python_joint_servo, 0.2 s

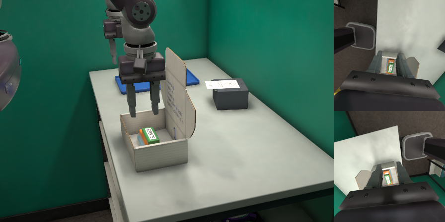R joints -1 15 39 91 0 36 -89, 432 -188 222, -1 1 -100, -100 0 1, 40. L joints 1 19 31 97 0 34 -91, 433 192 226, -1 0 -100, 100 0 -1, 40. Torso joints 827. Base. Camera 315 -959 585, 20 88 -43, 97 -23 -4
right.servo_j([-0.013, 0.261, 0.682, 1.586, 0.003, 0.622, -1.557])
right.gripper.move(0.040)
left.servo_j([0.019, 0.332, 0.540, 1.687, -0.001, 0.589, -1.584])
left.gripper.move(0.040)
torso.move(0.827)
base.move(0.000, 0.000, 0.000)

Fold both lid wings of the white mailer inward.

right.servo_j([-0.020, 0.255, 0.684, 1.592, 0.000, 0.620, -1.548])
left.servo_j([0.026, 0.328, 0.542, 1.690, 0.002, 0.586, -1.593])
base.move(0.002, -0.023, 0.043)
